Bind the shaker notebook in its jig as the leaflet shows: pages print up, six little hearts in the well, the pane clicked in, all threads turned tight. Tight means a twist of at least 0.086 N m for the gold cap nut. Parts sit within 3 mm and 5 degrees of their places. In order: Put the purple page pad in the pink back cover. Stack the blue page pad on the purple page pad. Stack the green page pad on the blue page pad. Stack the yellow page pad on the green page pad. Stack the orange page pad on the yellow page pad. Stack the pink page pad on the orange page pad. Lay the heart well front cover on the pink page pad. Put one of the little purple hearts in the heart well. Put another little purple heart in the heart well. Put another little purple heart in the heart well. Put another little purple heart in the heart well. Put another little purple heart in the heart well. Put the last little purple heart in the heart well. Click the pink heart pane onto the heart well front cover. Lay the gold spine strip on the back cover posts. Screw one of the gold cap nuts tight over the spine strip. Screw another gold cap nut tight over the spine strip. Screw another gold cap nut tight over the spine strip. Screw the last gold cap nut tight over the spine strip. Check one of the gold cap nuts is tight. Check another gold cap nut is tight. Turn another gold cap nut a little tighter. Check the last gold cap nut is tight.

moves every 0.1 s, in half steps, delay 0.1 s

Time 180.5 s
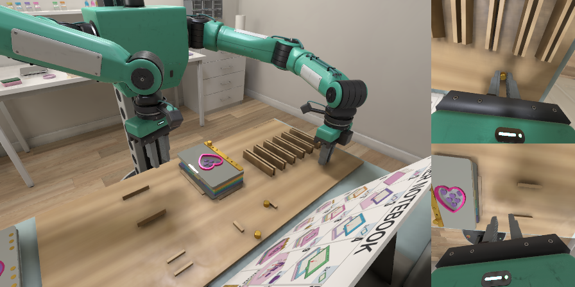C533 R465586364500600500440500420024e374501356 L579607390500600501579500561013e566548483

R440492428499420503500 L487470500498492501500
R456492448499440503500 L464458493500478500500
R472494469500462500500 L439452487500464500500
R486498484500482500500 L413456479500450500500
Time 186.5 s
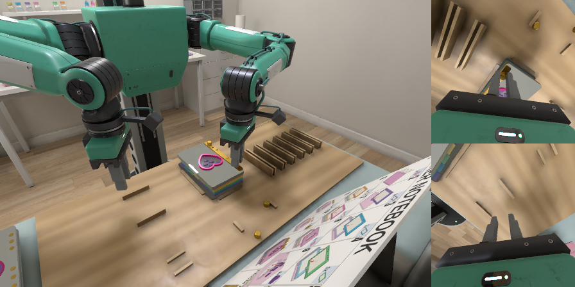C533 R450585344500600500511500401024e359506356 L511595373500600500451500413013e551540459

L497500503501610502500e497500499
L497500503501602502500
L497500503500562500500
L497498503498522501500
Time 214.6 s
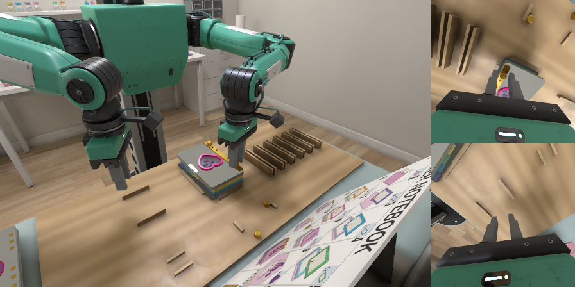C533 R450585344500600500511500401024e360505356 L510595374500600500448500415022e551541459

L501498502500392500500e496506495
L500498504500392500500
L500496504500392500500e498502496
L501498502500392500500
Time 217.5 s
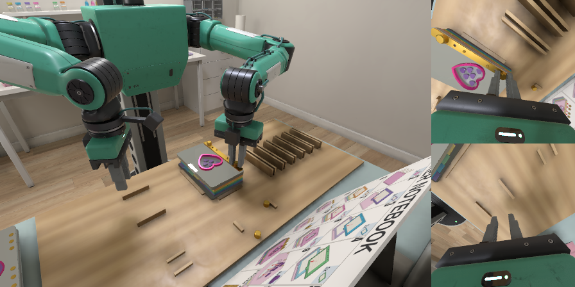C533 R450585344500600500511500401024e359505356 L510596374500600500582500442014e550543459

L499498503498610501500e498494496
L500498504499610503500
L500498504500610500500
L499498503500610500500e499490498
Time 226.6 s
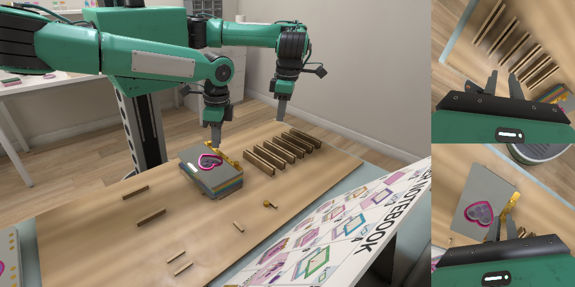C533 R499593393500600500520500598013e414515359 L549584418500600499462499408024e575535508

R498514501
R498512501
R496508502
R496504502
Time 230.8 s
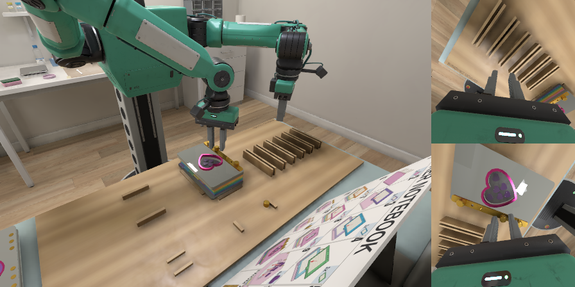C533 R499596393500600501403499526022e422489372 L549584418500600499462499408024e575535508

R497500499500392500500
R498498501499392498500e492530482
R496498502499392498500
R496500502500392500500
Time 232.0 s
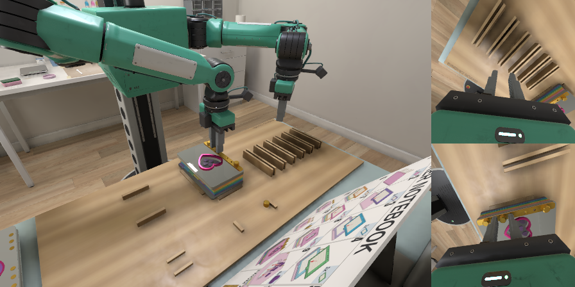C533 R499596393500600501554501416022e416507362 L549584418500600499461499408024e575535508

R496500502500392500500
R497498499500392500500e497518495
R497498499500394500500
R498498501500392500500
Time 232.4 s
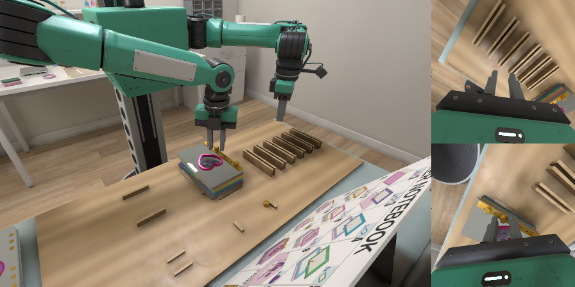C533 R499596393500600501599500484022e416512360 L549584418500600499462499408024e575535508

R496500502500390500500e500518496
R498500501500390500500
R498498501500392500500
R498498501500392500500e498516496
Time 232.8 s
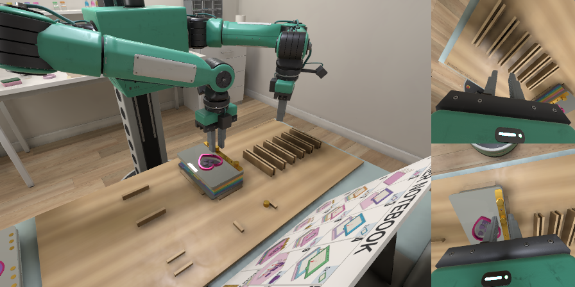C533 R499596393500600501571500570022e415515359 L549584418500600499462499408024e575535508

R498498501500400500500
R496498502500436500500
hold
R498498501
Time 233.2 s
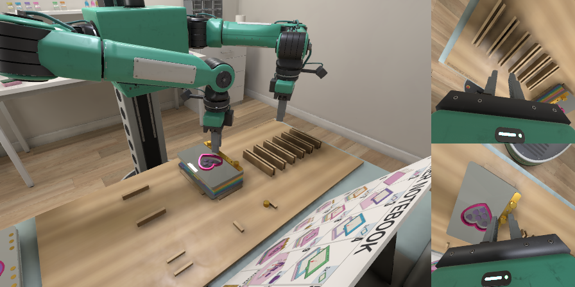C533 R499596393499600501520499598022e414518359 L549584418500600499461499408024e575535508

R500498500499500498478
hold
R497498499500500500500
hold
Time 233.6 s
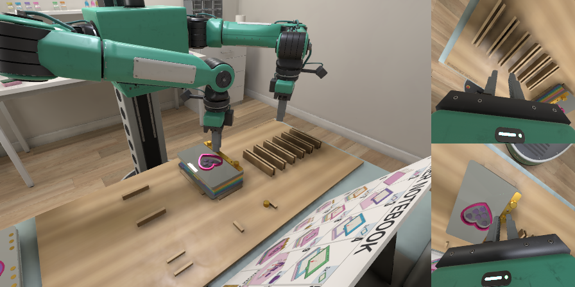C533 R499596393500600501520499598014e414518359 L549584418500600499462499408024e575535508

R496498502500508500500
R496498502500546500500e503492503
R496498502500588500500
R496498502500606500500
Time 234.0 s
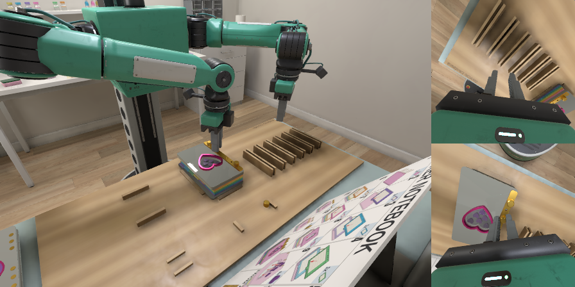C533 R499596393500600501544499590014e415517359 L549584418500600499462499408024e575535508

R496498502500606500500e504488505
R496498502500608500500
R498498501500610500500
R498498501500608500500e507486506
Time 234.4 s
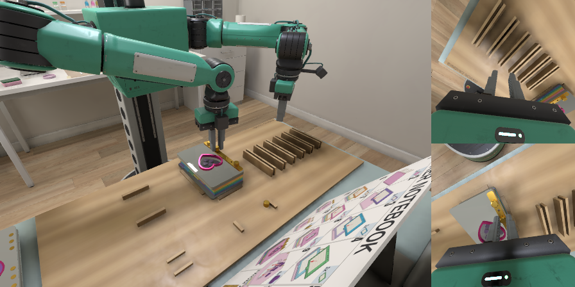C533 R499596393500600501596500528014e415514360 L549584418500600499461499408024e576535508

R498498501500608500500
R498498501500608500500
R498498501500610500500e505484506
R498498501502608499500
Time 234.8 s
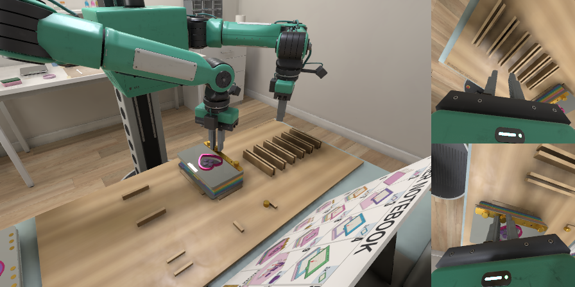C533 R499596393500600501585501448014e416511361 L549584418500600499462499408024e575535508

R498498501500608500500
R498498501500608500500e509480509
R498498501500610500500
R498496501500610500500
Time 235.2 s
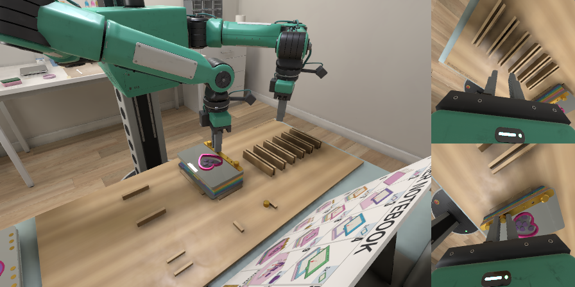C533 R499596393500600501519501402014e417506362 L549584418500600499462499408024e575535508

R498496501500608500500e508478512
R498496501500608500500
R498496501500610500500
R498496501500610500500
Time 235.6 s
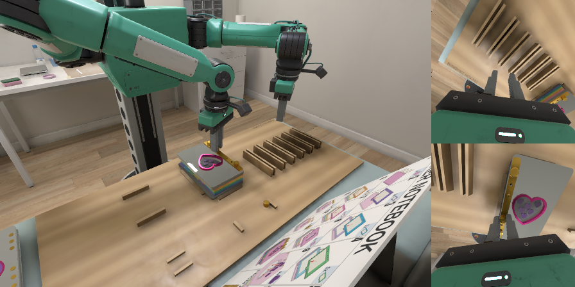C533 R499596393500600501439501420014e418501365 L549584418500600499462499408024e575535508

R498496501500608500500e513472518
R498496501500608500500
R498496501500608500500
R498496501500608500500
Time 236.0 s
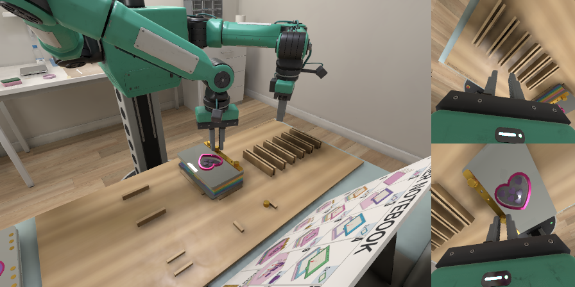C533 R499596393500600501400500492014e420495369 L549584418500600499462499408024e575535508

R498496501500600500500
R498496501500564500500
hold
hold
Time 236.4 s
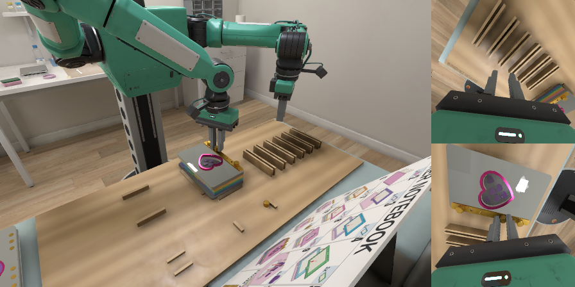C533 R499596393500600501413500549014e422490373 L549584418500600499461499408024e575535508

R498496501500500500500
hold
R498496501500500500510
R498496501500500500508
hold
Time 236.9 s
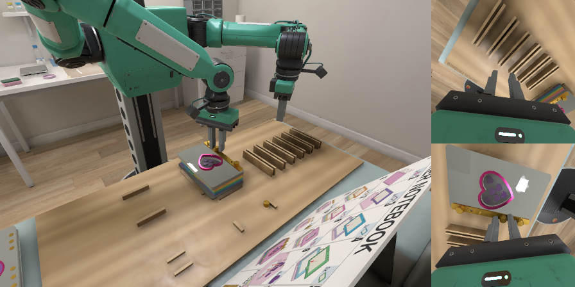C533 R499596393500600501413500549023e423489373 L549584418500600499461499408024e575535508

R496498500
R496498500500492500500
R496498500500454500500e498514492
R496500502500412500500
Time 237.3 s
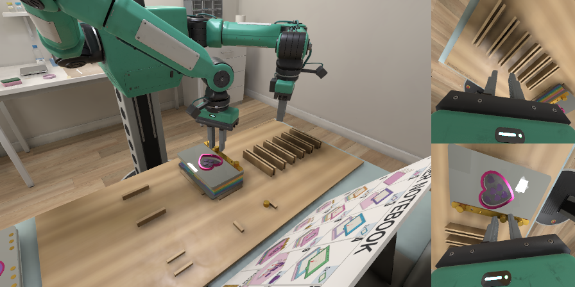C533 R499596393500600501409499542022e422489372 L549584418500600499462499408024e575535508

R498500501500396500500
R497500499500394500500
R497498499499392498500
R496498500499390498500
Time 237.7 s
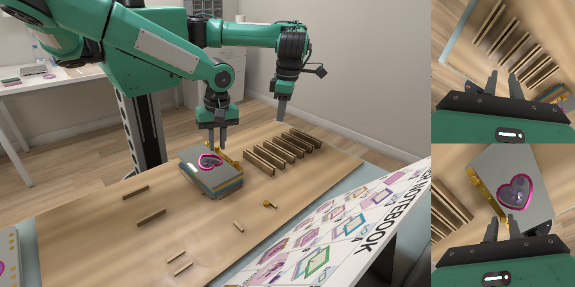C533 R499596393499600501406500465022e420496368 L549584418500600499462499408024e575535508

R496500502500392500500e496528486
R498500501500392500500
R498498501500390500500
R497498499500394500500
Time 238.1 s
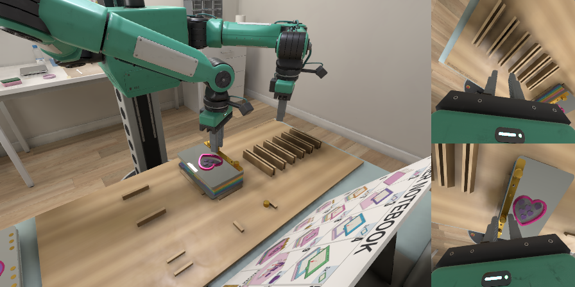C533 R499596393500600501455501411022e418502365 L549584418500600499461499408024e575535508

R498500501499394498500e498524490
R496498502499390498500
R496498502500390500500
R498500501500392500500
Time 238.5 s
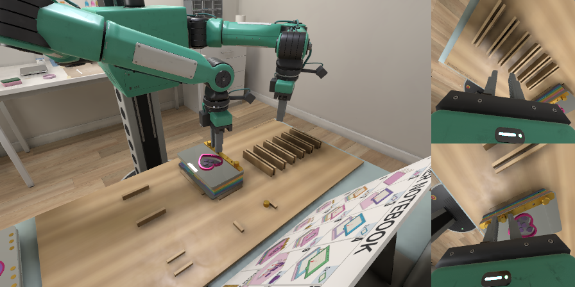C533 R499596393500600501545501411022e417507362 L549584418500600499462499408024e575535508

R498500501500392500500e500518496
R498498501500392500500
R498498501500392500500
R497498499500394500500
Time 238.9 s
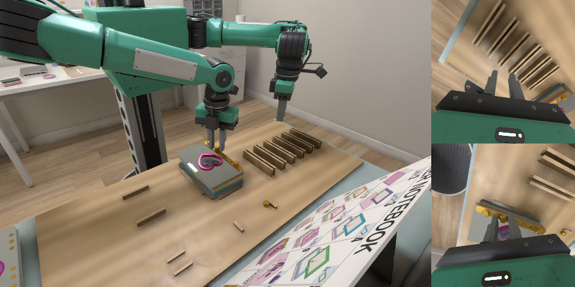C533 R499596393500600501596501473022e416511361 L549584418500600499462499408024e575535508

R497498499500392500500e498514496
R496500502500390500500
R496498502500392500500
R498498501500392500500
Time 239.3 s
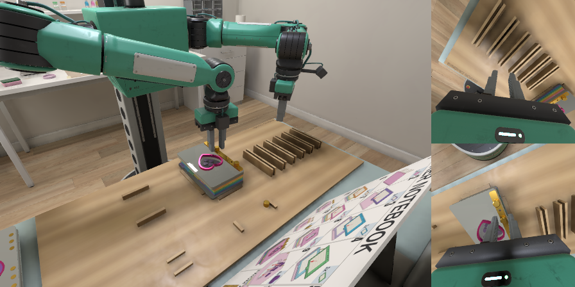C533 R499596393500600501584500553022e415514360 L549584418500600499462499408024e575535508

R498498501500390500500e501514497
R498500501500398500500
R498500501500436500500
hold
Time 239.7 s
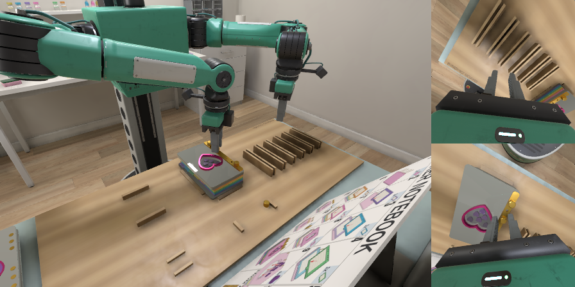C533 R499596393499600501524499597022e415518359 L549584418500600499462499408024e575535508

hold
hold
R498498501500500500478
hold
hold
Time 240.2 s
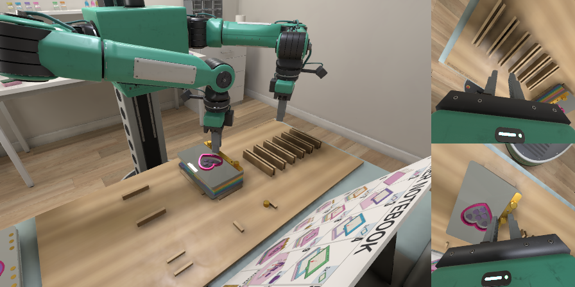C533 R499596393499600501520499598018e415518359 L549584418500600499461499408024e575535508

hold
R498498501499526498500
R498498501499570498500e501492502
R498498501500598500500
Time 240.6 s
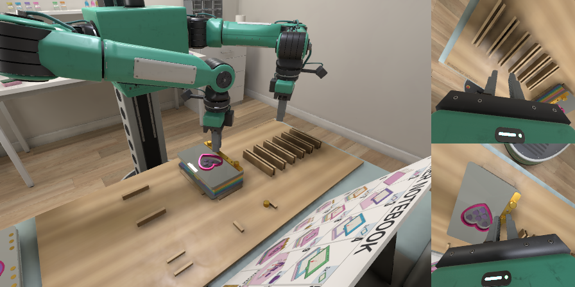C533 R499596393500600501528499596013e415518359 L549584418500600499462499408024e575535508

R498498501500606500500
R497498499500608500500e504486505
R497498499500610500500
R496498500500608500500
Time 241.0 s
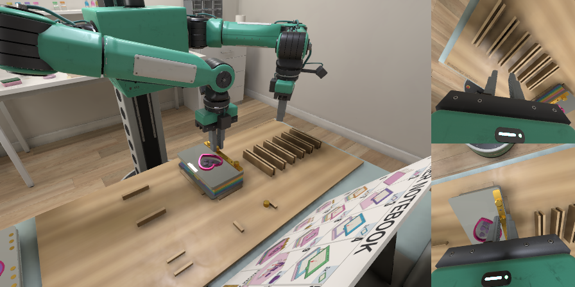C533 R499596393500600501588500548013e415515360 L549584418500600499462499408024e575535508

R496498500500610500500e504486505
R498498501500608500500
R498498501500610500500
R496498500500608500500e505484506
